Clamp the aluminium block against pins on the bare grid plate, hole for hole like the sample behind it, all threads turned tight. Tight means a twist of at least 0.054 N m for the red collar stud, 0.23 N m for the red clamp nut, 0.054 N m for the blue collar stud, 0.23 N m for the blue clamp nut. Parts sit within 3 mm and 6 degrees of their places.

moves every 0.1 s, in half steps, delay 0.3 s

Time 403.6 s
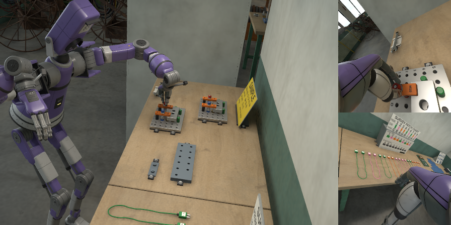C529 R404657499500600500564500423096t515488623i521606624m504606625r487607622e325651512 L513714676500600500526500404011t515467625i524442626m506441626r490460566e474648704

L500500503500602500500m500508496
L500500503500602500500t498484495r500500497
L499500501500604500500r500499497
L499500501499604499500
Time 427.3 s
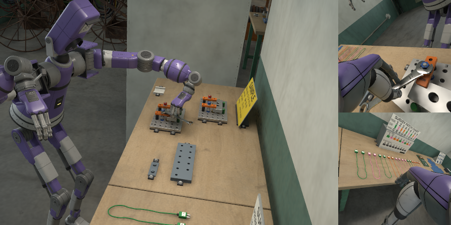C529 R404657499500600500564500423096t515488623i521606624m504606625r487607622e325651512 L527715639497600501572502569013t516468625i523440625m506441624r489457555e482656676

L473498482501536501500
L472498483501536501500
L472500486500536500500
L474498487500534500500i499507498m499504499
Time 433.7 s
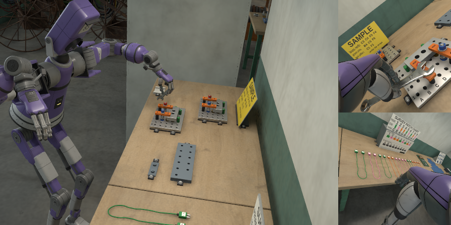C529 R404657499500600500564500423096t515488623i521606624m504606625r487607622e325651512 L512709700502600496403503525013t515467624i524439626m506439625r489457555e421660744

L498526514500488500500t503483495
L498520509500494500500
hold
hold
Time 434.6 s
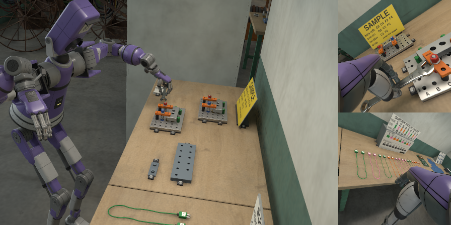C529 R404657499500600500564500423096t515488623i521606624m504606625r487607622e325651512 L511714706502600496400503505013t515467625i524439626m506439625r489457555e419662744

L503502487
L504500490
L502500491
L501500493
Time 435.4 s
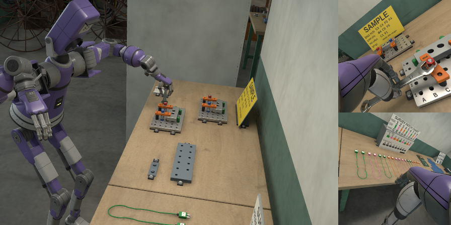C529 R404657499500600500564500423096t515488623i521606624m504606625r487607622e325651512 L512715702505600498400505504013t515467625i524439626m506439625r489457555e422661744

L501500496
L502500491
L502500489
L502500489
hold
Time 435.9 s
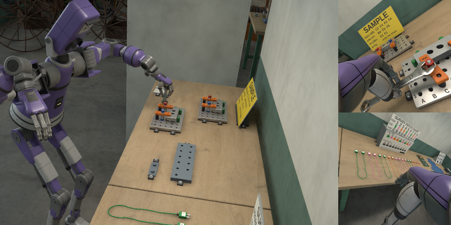C529 R404657499500600500564500423096t515488623i521606624m504606625r487607622e325651512 L513715701505600498400505504013t515467625i524439626m506439625r489457555e423661744

L501498499
hold
hold
L500500497
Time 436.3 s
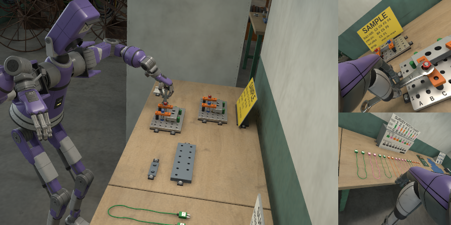C529 R404657499500600500564500423096t515488623i521606624m504606625r487607622e325651512 L513715699505600498400505504013t515467625i524439626m506439625r489457555e424661743

L502500494500502500500
L512500495500514500500
L521498497500528500500
L527498497500534500500
L528498496499534499500
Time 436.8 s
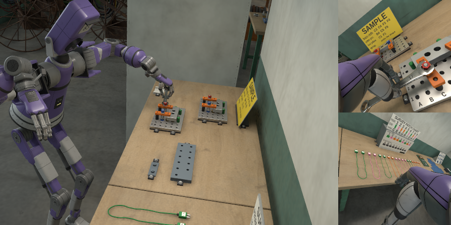C529 R404657499500600500564500423096t515488623i521606624m504606625r487607622e325651512 L514715698505600498400505508013t515467625i524439626m506439625r489457555e425660743

L528498493499534499500
L526498491500534500500
L528498490501536499500
L526498489500536497500
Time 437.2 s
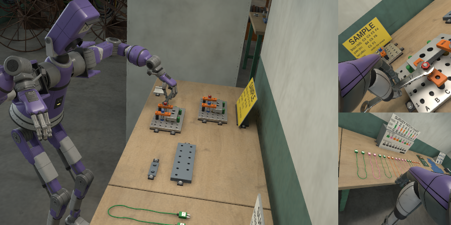C529 R404657499500600500564500423096t515488623i521606624m504606625r487607622e325651512 L519715697504600497405505530013t516468625i524440625m506440625r489457555e428659742

L525500487500534500500
L525500484500534500500
L524498482500534500500
L523498480499534499500t501482494m499505498
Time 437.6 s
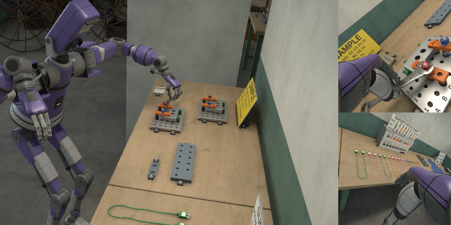C529 R404657499500600500564500423096t515488623i521606624m504606625r487607622e325651512 L524715695504600496416505554013t516468625i524440625m506440625r489457555e435658740

L521498479499536499500
L520498478500534500500
L518498476500534500500
L518498476500534500500
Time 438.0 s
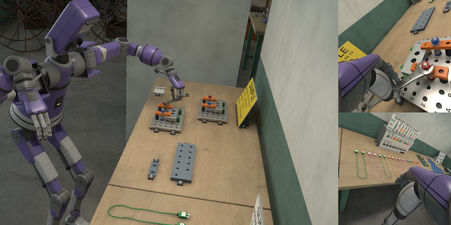C529 R404657499500600500564500423096t515488623i521606624m504606625r487607622e325651512 L529715692503600495433505574013t516468625i524440625m506440625r489457555e443656736

L517498472500536500500e547488465
L515498471500536500500t499481493e546488460
L512496471500536500500e542492459
L511498472500532500500e537498461
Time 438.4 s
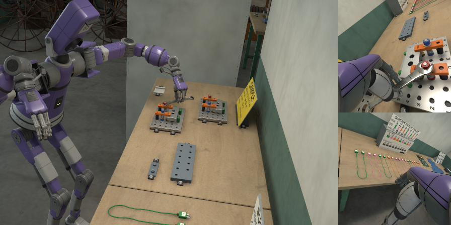C529 R404657499500600500564500423096t515488623i521606624m504606625r487607622e325651512 L533715687501600495458505591013t517469625i524440625m505441625r489457555e455654727

L507498480500520500500e527496473
hold
hold
Lt498481494i499506498m500503499
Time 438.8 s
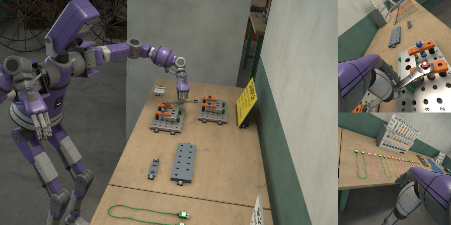C529 R404657499500600500564500423096t515488623i521606624m504606625r487607622e325650512 L535715682500600495478505597013t516469625i524441625m505441624r489457555e462653721

hold
L500498497499496501500
L500498500497492500500
L500498503500490500500
L499498504500490500500
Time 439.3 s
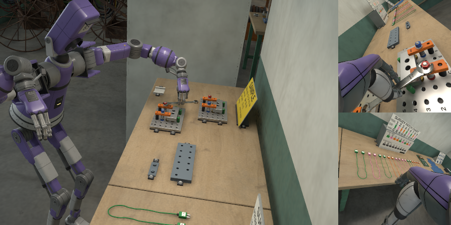C529 R404657499500600500564500423096t515488623i521606624m504606625r487607622e325651512 L535715682500600495479505598013t516469625i524440625m505441625r489457555e463653720

L505498507
L510500509
L516500509i499509497m500506497
L518500510
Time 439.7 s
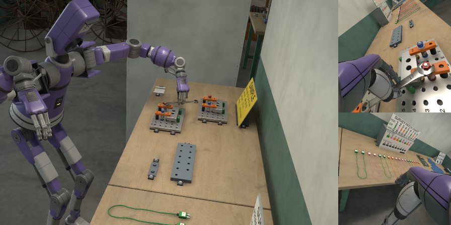C529 R404657499500600500564500423096t515488623i521606624m504606625r487607622e325651512 L535715683501600494473506596013t515468625i524440625m505440625r489457555e461653722

L521500513
L522496517
L509478514
L494460516501496501500t502484495m500509497
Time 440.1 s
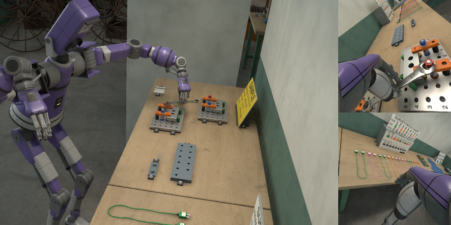C529 R404657499500600500564500423096t515488623i521606624m504606625r487607622e325651512 L538715685501600494472506596013t515467624i525439626m506439625r489457555e464653719

L479466535501484501500
L468486554501470501500
L463502569501464501500
L459510573501464501500t503483494i498508497
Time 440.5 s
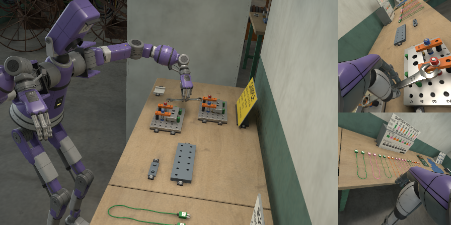C529 R404657499500600500564500423096t515488623i521606624m504606625r487607622e325651512 L540711688501600494471506596013t513466624i525440625m506438625r489457555e464652719

L458514575501464501500
L458514575500464500500
L459514573500464500500e426524536
L458516578501462501500e428528530
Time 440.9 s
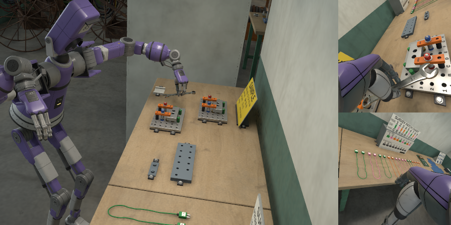C529 R404657499500600500564500423096t515488623i521606624m504606625r487607622e325651512 L531711704501600496445504584013t513467624i525440625m506438626r489457555e445655735

L459516576501464501500t504483494
L459514573501464501500
L458516575503464503500
L458514578501464501500
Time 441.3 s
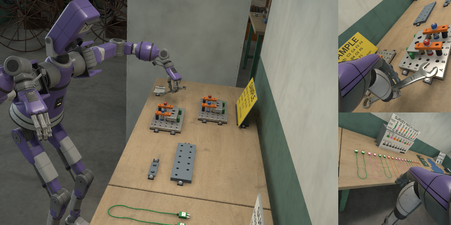C529 R404657499500600500564500423096t515488623i521606624m504606625r487607622e325651512 L523714719502600497426503567013t514467624i525440625m506438626r489457555e433660740

L459514576501464501500
L459514576501464501500
L459514573500464503500
L463518569500466503500e463504502
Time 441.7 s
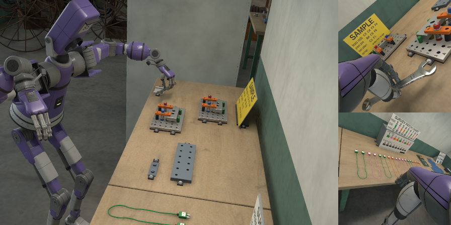C529 R404657499500600500564500423096t515488623i521606624m504606625r487607622e325650512 L514717736501600498411502545013t515467624i525439625m506439626r489457555e420662744

L472528550501476501500
L486534525503488500500
L495524512
hold
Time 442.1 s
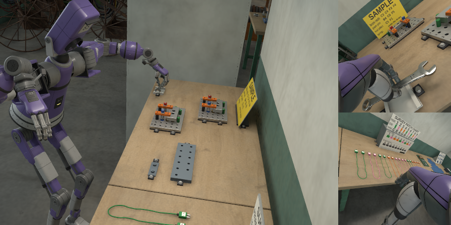C529 R404657499500600500564500423096t515488623i521606624m504606625r487607622e325650512 L505721752500600499402500519013t515467624i525439625m506439626r489457555e410662745

hold
L500498497
L500500497
L500512503500498500500
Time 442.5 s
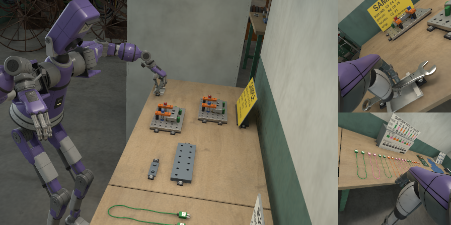C529 R404657499500600500564500423096t515488623i521606624m504606625r487607622e325650512 L503726756500600500401500513013t515467624i525439625m506439626r489457555e408663745

L500522506499496501500
L502522504
L501516501
L500508500
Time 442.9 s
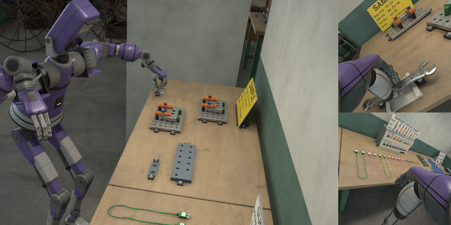C529 R404657499500600500564500423096t515488623i521606624m504606625r487607622e325650512 L503727756500600500401500512013t515467624i525439625m506439626r489457555e409664745

hold
hold
L500500500t502488497i498507498m500507497
Lt501496499i499502499m500502499
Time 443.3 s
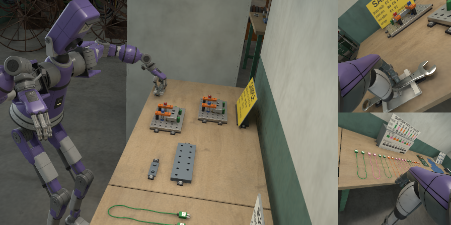C529 R404657499500600500564500423096t515488623i521606624m504606625r487607622e325650512 L503730756499600500401499512013t515467624i525439625m506439626r489457555e410664745

Lt500501500i500499500m500499500
Li501498500m500498500
Lt500501500i500498500m500498500
Lt500502500i500498500m500497500
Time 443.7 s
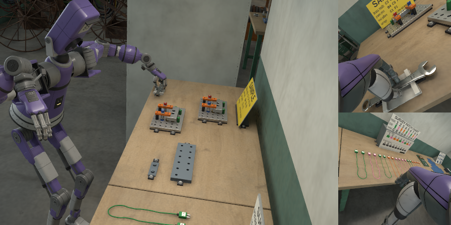C529 R404657499500600500564500423096t515488623i521606624m504606625r487607622e325650512 L503730756500600500401500512016t515469625i525438625m506438626r489457555e410664745

Lt500506500i500495500m500495500r500501502
Lt500510500i500490500m500490500r500501505
Lt500514500i499486500m500486500r501503506
Lt500511500i499489500r501502506
Lr500501505
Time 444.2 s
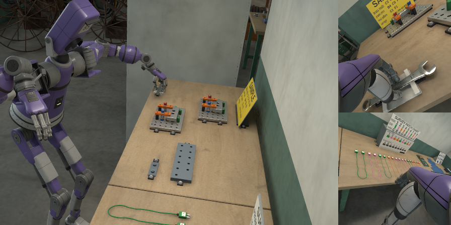C529 R404657499500600500564500423096t515488623i521606624m504606625r487607622e325650512 L503730756500600500401500512028t515475625i525432625m506431626r489458558e410664745

Lr500500504
hold
hold
hold
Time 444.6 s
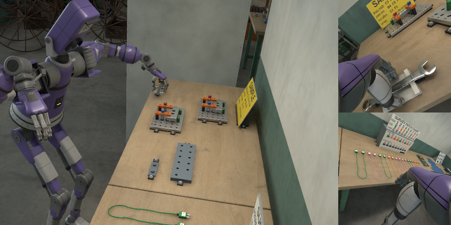C529 R404657499500600500564500423096t515488623i521606624m504606625r487607622e325650512 L503730756500600500401500512049t515485625i524421625m506421626r490460565e410664745

hold
L499496501
L495478503
L486454506
L481430510
L477414511e467486501
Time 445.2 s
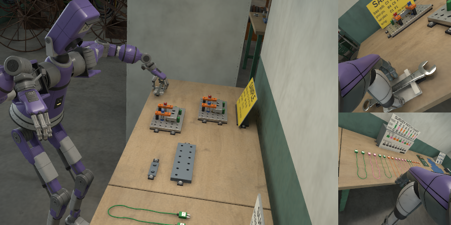C529 R404657499500600500564500423096t515488623i521606624m504606625r487607622e325650512 L503729756500600500401500512050t515485625i524421625m506420626r490460566e410664745

L474406514
L474408514500500500500
L479424511
L485446508
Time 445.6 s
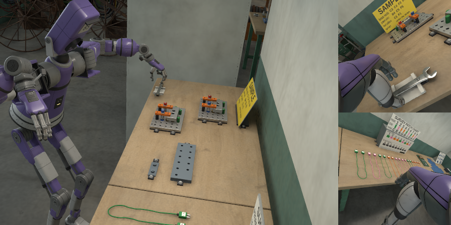C529 R404657499500600500564500423096t515488623i521606624m504606625r487607622e325651512 L498713759500600500401500512050t515486625i524421625m506420626r490460566e404661746

L493472505
L499492501
hold
hold
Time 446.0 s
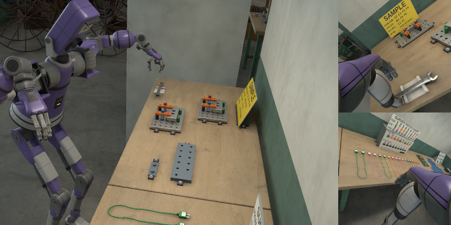C529 R404657499500600500564500423096t515488623i521606624m504606625r487607622e325651512 L494698761500600500401500512050t515486625i524421625m506420626r490460566e400657746

hold
hold
hold
hold
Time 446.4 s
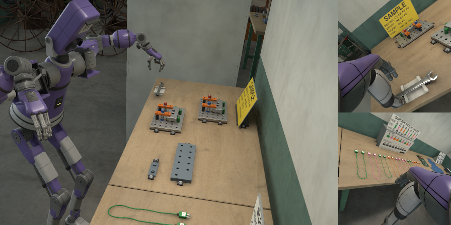C529 R404657499500600500564500423096t515488623i521606624m504606625r487607622e325651512 L494698761500600500401500512050t515485625i524421625m506420626r490460566e400657746

hold
hold
hold
hold
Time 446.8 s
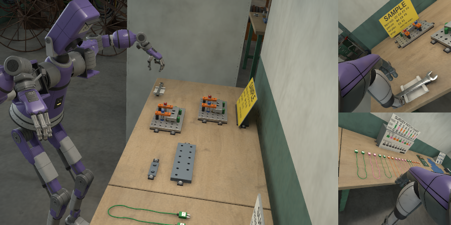C529 R404657499500600500564500423096t515488623i521606624m504606625r487607622e325651512 L494698761500600500401500512050t515485625i524421625m506420626r490460566e400657746

done
